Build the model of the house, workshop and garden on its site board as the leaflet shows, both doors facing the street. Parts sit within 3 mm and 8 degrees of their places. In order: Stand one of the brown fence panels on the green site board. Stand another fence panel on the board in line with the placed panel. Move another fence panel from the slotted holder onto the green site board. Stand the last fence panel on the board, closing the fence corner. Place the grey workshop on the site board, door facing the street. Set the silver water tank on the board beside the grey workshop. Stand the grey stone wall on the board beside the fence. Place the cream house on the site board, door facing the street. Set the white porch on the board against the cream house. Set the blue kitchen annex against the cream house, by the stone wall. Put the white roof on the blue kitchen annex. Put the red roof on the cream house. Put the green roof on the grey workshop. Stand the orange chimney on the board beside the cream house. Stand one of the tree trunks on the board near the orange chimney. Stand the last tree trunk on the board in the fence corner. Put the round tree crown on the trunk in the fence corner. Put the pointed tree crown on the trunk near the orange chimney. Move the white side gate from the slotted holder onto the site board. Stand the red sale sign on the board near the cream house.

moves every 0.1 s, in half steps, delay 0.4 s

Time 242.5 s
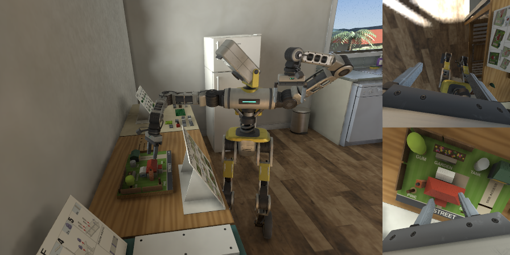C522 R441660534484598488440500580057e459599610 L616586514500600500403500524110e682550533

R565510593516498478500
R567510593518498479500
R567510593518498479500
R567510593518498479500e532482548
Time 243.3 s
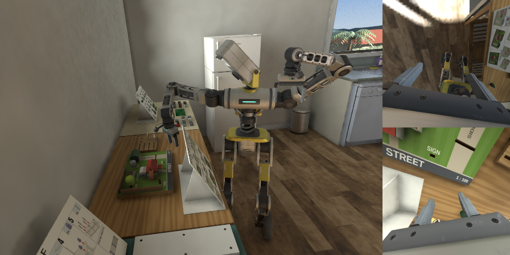C522 R470664574514598512436500577057e469591635 L615586514500600500403500524110e682550533

R561512590518498481500e535474531
R557514581513498484500e536476529
R547516567508498489500
R534516547505500495500
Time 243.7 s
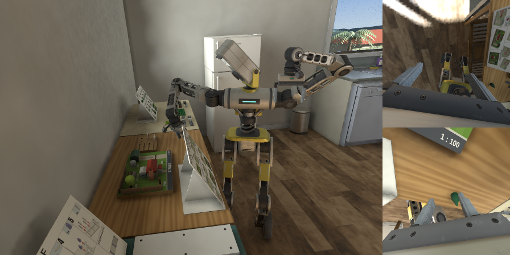C522 R484666594528593524435500576057e477586645 L615586514500600500403500524110e682550533

R519518528
R508514514502500498500
R503506505
hold
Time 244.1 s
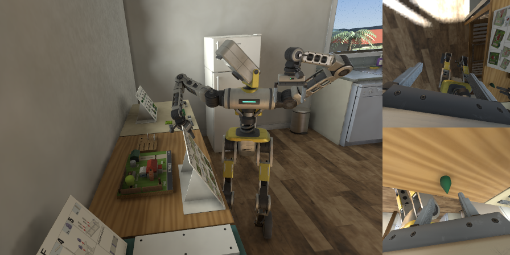C522 R495669610537587532434500575057e484581651 L616586514500600500403500524110e682550533

R500500500
hold
R500508500
R500524498
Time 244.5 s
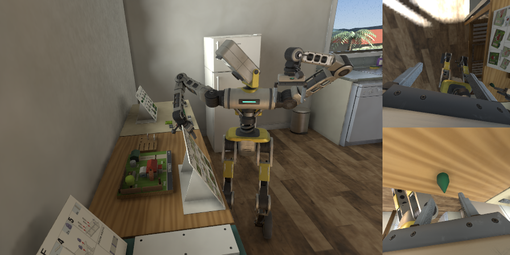C522 R497672613538586533434500575057e485580651 L615586514500600500403500524110e682550533

R500536498
R500540500e478520486
R500540500e480520488
R500540500
R498538500
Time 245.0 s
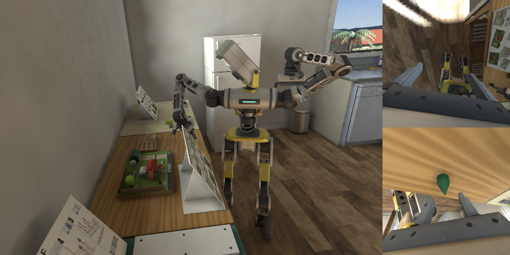C522 R497674613538586533434500575057e483581650 L616586514500600500403500524110e682550533

R498530500
R500520500
R500512500
R500506500
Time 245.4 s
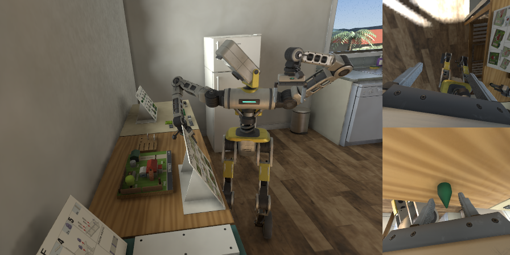C522 R497683613538586533434500575057e478585646 L616586514500600500403500524110e682550533

R500502498
hold
hold
R500500500500500500460
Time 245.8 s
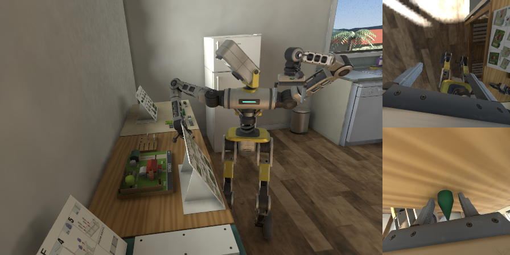C522 R497688613538586533434500575057e475587643 L616586514500600500403500524110e682550533

R500500500500500500460
R500500500500500500460
R500500500500500500465
hold
hold
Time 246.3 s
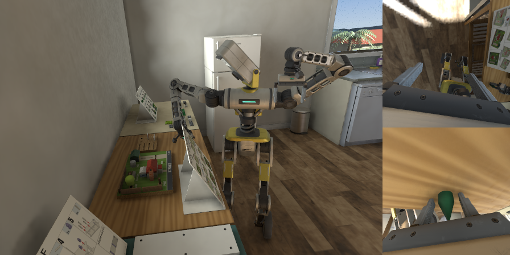C522 R497688613538586533434500575057e475587643 L616586514500600500403500524110e682550533

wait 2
R500484500
R497468495
R484456475500506500500e515494517
R470452450500514500500e503506505
R458458430500522500500e488518490
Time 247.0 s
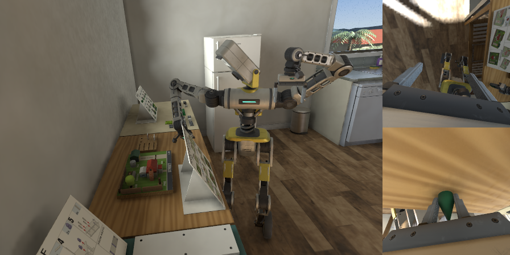C522 R497688613538586533434500575035e475587643 L615586514500600500403500524110e682550533

R452468416500528500500e474526475
R451476408500530500500e464530461
R454480405500530500500e461528455
R454484405500532500500e464528451
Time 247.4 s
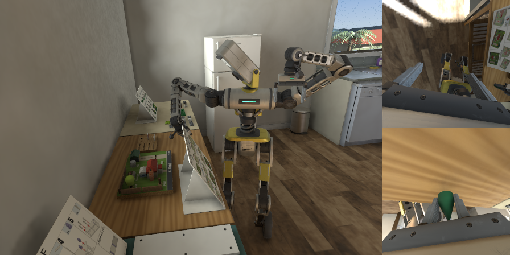C522 R493678605539587531439500579035e478586646 L616586514500600500403500524110e682550533

R454486405500532500500
R456488403498532500500
R459488401498530500500
R461490400500530500500
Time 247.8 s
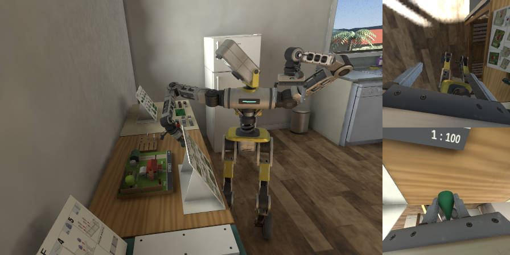C522 R482673585545587521458500591035e471592638 L615586514500600500403500524110e682550533

R461492400500532500500
R461494400500532502500
R463494400500532502500
R465494398500532500500
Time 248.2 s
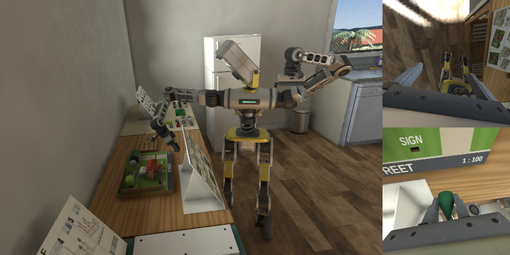C522 R473670564550586510481500598035e464597626 L616586514500600500403500524110e682550533

R465494396498530500500
R467496397498530502500
R469498397500532502500e497506422
R471500397500532502500
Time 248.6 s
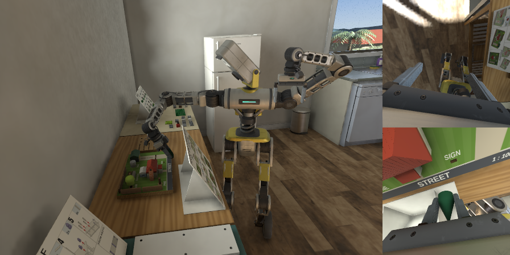C522 R465669542550586498505499600035e459601611 L615586514500600500403500524110e682550533

R473500400500528502500
R478506415500520502500
R484510430500514502500
R490514456
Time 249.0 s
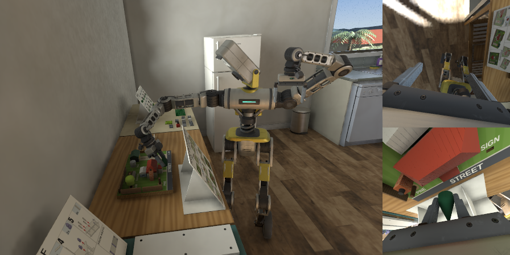C522 R458668519549586486528499596035e458604594 L615586514500600500403500524110e682550533

R496514477
R497510491498502500500
hold
R500500500500500500500
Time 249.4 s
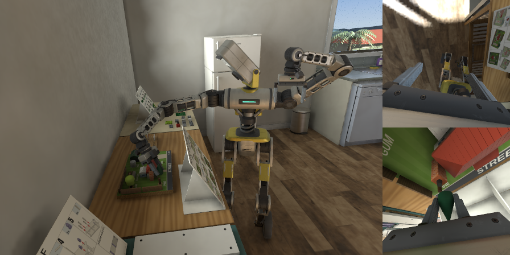C522 R454669502546587480541499591035e460606577 L615586514500600500403500524110e682550533

hold
R500500500
R500510500
R500518498
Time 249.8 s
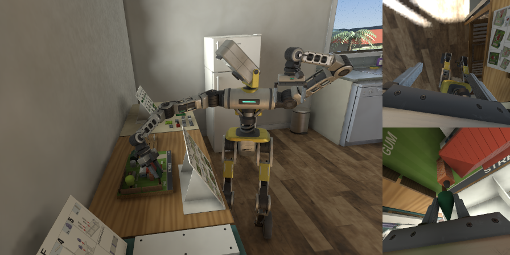C522 R453671500546586479542500591035e461608574 L615586514500600500403500524110e682550533

R500518498
R500514500
R500510500
R500510500
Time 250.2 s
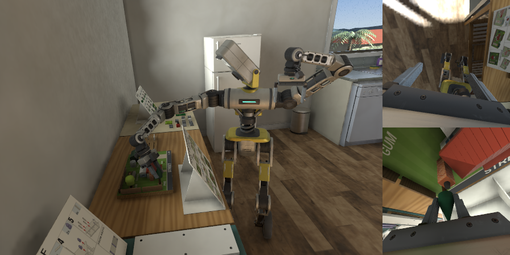C522 R453672500546586479542500591035e462608573 L616586514500600500403500524110e682550533

R500510500
R500508500
R500506500
R500504500
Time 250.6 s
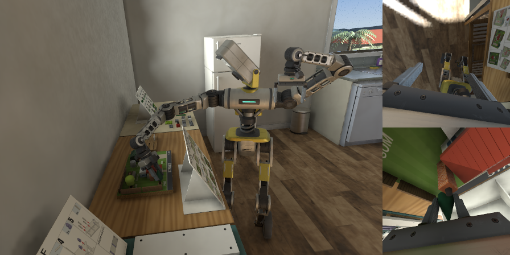C522 R453675500546586479542500591035e462609572 L615586514500600500403500524110e682550533

hold
R500502500
hold
hold
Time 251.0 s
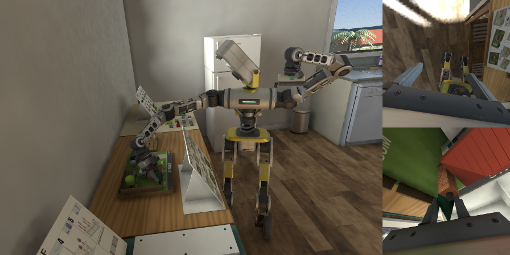C522 R453677500546586479542500591035e462610572 L616586514500600500403500524110e682550533

R500502500500500500511
hold
R500500500
hold
R500490500
R500476500
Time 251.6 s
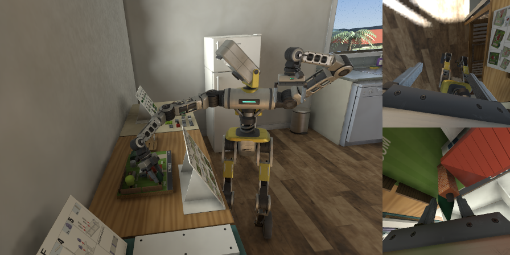C522 R453677500546586479542500591046e462610572 L616586514500600500403500524110e682550533

R500454502
R499432506
R495432530502492502500
R488450567501482504500
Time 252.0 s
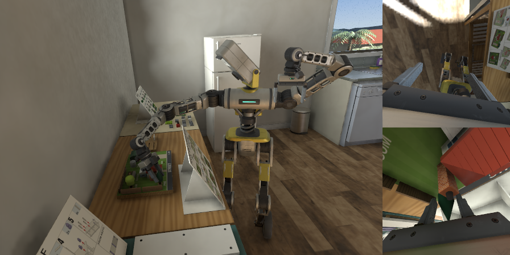C522 R453676500546586479542500591046e462610572 L615586514500600500403500524110e682550533

R484472589501474506500
R484488591503468507500
R487498585503464509497
R486500581503462509500
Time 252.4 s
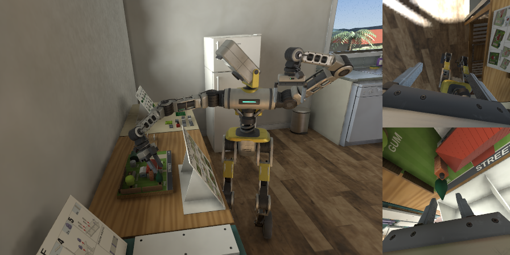C522 R452663504545587481538500593046e460605577 L616586514500600500403500524110e682550533

R483502582503462509494
R483504582501464508500
R483506582501464508495
R484506580501464508500
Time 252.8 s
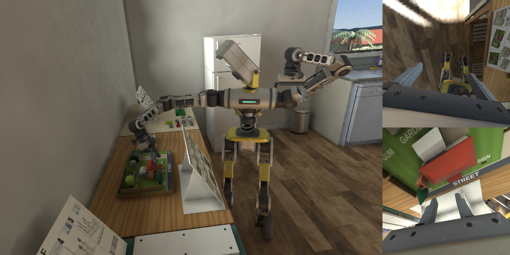C522 R449660524543590493514501599043e458602590 L616586514500600500403500524110e682550533

R484506580501464508493
R484506580498464510500
R484506580496464509497
R484506580497464508500
